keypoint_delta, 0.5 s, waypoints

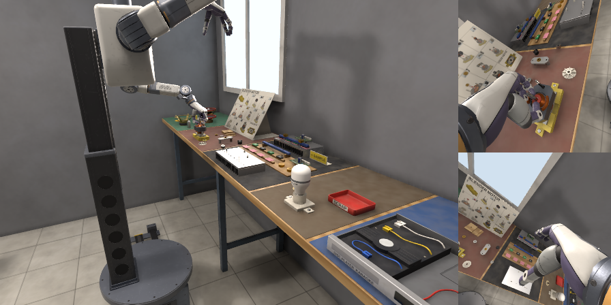R -55 -135 1350, 0 100 0, 91 0 40, 96, tips 15 -12 123, 21 106 124, 4 106 125, -13 107 122, -28 104 102. L -187 351 1610, -2 99 -10, -94 1 35, 7, tips 17 -31 107, 18 -61 108, 6 -44 67, -10 -42 60, -22 -41 54. Camera 1237, -1 31 95, 100 3 0

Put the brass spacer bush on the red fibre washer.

R500500500 L500500500490500504509500496t499506500i499491499m500501504r500500503l500501502
